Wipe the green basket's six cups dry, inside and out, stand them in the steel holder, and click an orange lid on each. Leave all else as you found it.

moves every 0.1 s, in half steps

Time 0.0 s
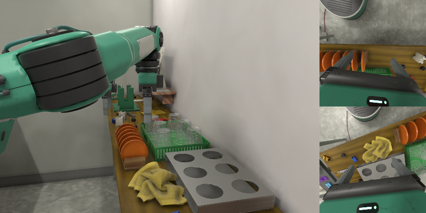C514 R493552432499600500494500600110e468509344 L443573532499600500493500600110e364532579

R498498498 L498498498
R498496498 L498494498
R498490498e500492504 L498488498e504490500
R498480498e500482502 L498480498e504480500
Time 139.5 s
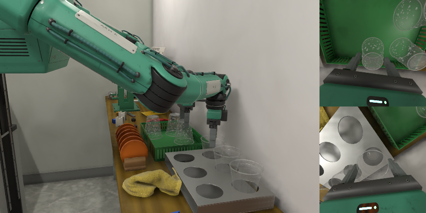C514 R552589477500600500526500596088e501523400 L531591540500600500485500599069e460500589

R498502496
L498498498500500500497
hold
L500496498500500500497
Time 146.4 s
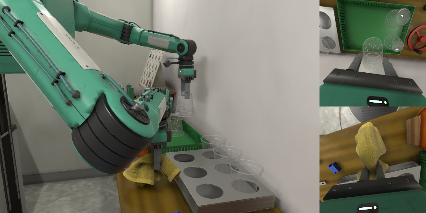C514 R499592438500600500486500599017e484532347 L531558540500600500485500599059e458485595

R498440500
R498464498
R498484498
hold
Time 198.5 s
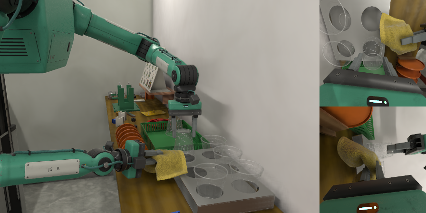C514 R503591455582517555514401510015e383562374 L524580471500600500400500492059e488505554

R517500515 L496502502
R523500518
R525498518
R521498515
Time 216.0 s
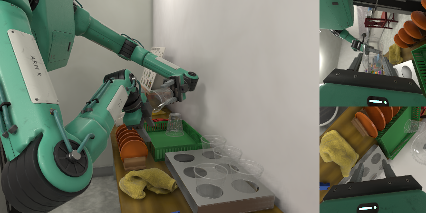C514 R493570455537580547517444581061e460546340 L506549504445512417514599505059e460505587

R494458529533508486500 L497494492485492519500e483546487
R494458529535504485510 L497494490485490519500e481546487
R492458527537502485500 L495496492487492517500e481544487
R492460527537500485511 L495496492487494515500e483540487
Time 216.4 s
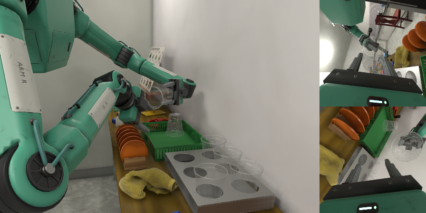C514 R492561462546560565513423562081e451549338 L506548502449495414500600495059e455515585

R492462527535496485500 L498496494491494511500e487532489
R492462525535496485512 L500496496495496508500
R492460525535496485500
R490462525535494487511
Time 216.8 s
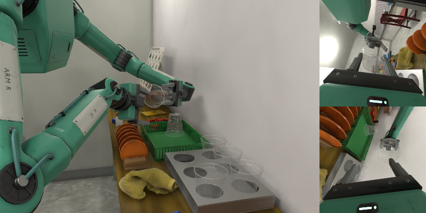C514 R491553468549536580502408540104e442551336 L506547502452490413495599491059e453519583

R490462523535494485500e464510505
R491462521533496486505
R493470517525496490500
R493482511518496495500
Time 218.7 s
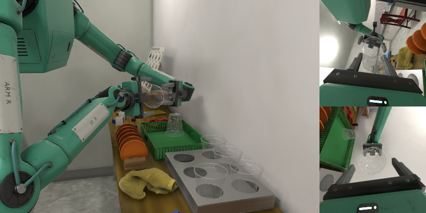C514 R494546483552511585493402517107e434560350 L506548502452490413495599491059e453519583

R518504533
R511502519500500500497
R505500510
R500498504
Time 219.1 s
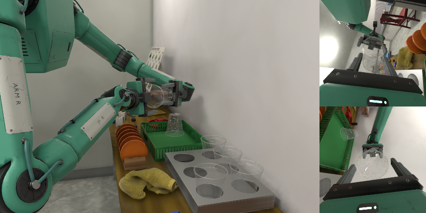C514 R497547487552511585493402517104e436562356 L506548502452490413495599491059e453519584

hold
hold
R498498498500500500497
R500498498500500498496
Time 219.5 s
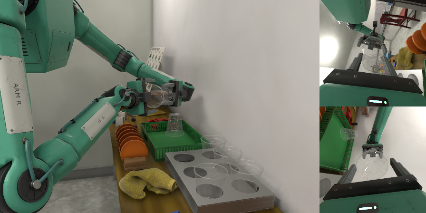C514 R497546488552511585493402517100e437562357 L506548502452490413495599491059e453519584

R500498498500500498497
hold
R498498498500500500497
hold
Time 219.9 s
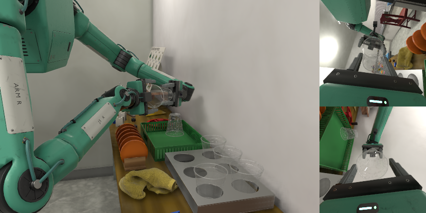C514 R497546488552511585492402518095e437562357 L506548502452490413495599491059e453519584

R498498498502500500497
hold
R498500496500500500497
Re508498497
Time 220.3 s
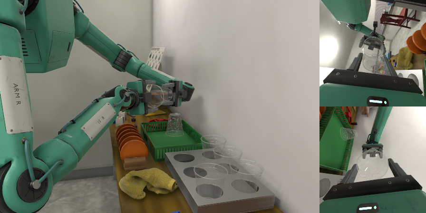C514 R497547488552511585492402517089e437562357 L506548502452490413495599491059e453519584

R498498498500500500497
hold
hold
hold
L498498498500500500519
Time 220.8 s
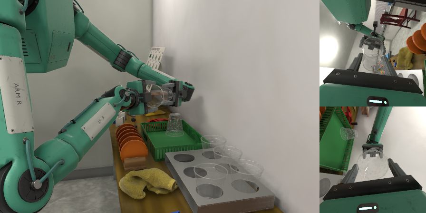C514 R497547488552511585492402517087e437562357 L506548502452489413495599491061e453519584

hold
hold
hold
L502498506502500500500e496506496
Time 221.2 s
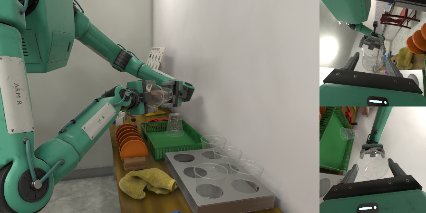C514 R497546488552511585492402517088e437562357 L506548502452489413495599491078e453519583

L510500521504498498500e494514494
R491498489 L512506531512496497500e492504503
R482496473 L513510535524494496500e491482517
R487496461492502503500 L511510535532490494500e490466529
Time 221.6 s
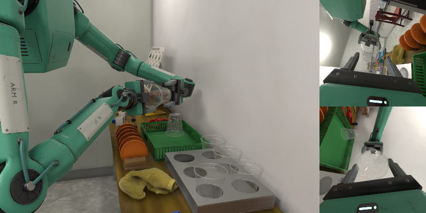C514 R495546485552511585492402517088e435561354 L509549508454499411497600500078e451519585

R505498454479504510500 L506510532534490494500e488462531
R521502454471504514500 L506510530536490493500
R531504462467502514500e594460473 L508512531536490493500
R534506467465502515500e597458487 L506510534536490493500
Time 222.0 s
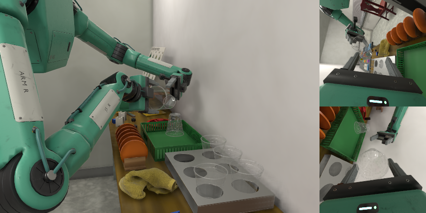C514 R500547475552535578503408540088e448555346 L511552517463528412501595530078e447510592

R534504467465504517500 L506510534536490493500
R532502468465504517500 L504510534534488494500
R532504468467502516500 L504510534534488494500
R534504465467500516500 L507510536536490493500
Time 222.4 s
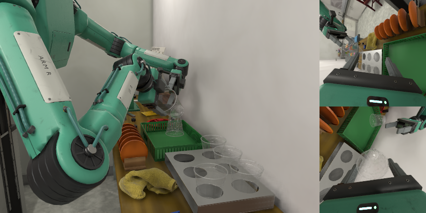C514 R508549468547561564515423562088e466546347 L512555525472552420501584554078e443502598

R533504463465500517500 L509514537536490493500
R531506464465500519500 L509516539534490494500
R532506466467498518500e561456514 L507518542534490494500
R530504466469498520500e557456512 L509520541536490493500
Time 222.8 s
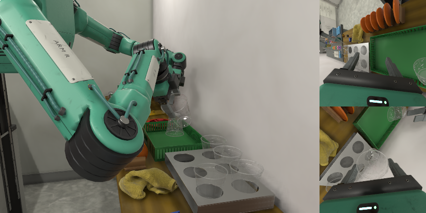C514 R515550460537581546523444580088e479537349 L515559534481573435500567574078e441497601

R529506464469498520500 L509522545536490493500
R529506464469496520500 L509522547536490493500
R529506464470494522500 L509526547536490493500e502482504
R529506464470494522500 L510528549534490494500
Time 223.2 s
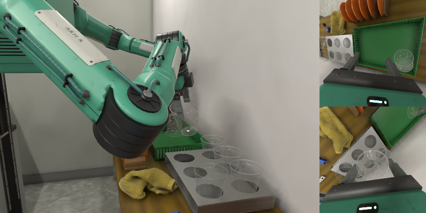C514 R522552453521594526528469591088e489529352 L517566545489589455496544590078e440492602

R529506464470494522500 L510530553534490494500
R527512464470494522500 L510530553536490493500
R527522464472494522500 L510528551536490493500
R522548468477496518500 L510528551536490493500
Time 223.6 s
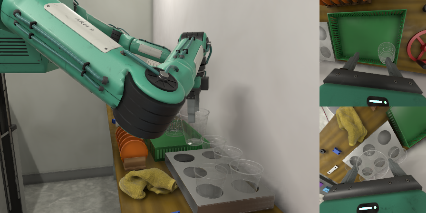C514 R529556445503600505526495596088e496523357 L520573558496598480490520598078e440491603

R513580481487498511500 L512528551534490494500
R503586490492500505500 L509522543530490494500
R500564496 L504514530522494496500
R498536498 L501506516512498497500
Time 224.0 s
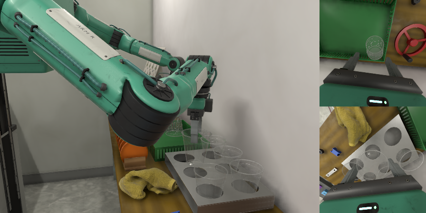C514 R530571443499600499526501597088e494527359 L522577566499600498485502599078e441492602

R498514498
L498498500502498500500
hold
hold
hold
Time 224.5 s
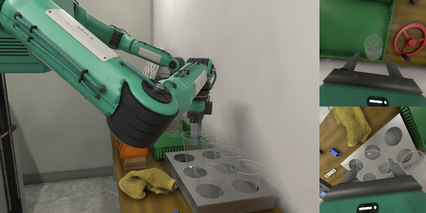C514 R530573443500600500526500597088e494528359 L522578567500600500484500599078e441492602

hold
R498496498
hold
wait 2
R500512496 L496514500
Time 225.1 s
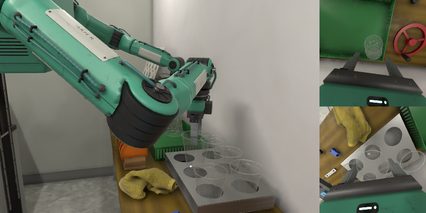C514 R530573443500600500526500597088e494528359 L522578567500600500484500599078e441492602

R500528494e498502498 L494532502500500500497e510508493
R498546494 L494548502
R500556496 L498552500500500500497
R498556498 L498540500
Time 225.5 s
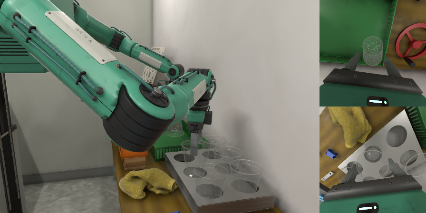C514 R530583443500600500526501596088e492530359 L521588568500600500484500599072e443495600

R498544498 L498522498500500500497
R498526498
R498512498502500500517 L496500496500502498497
L498496498
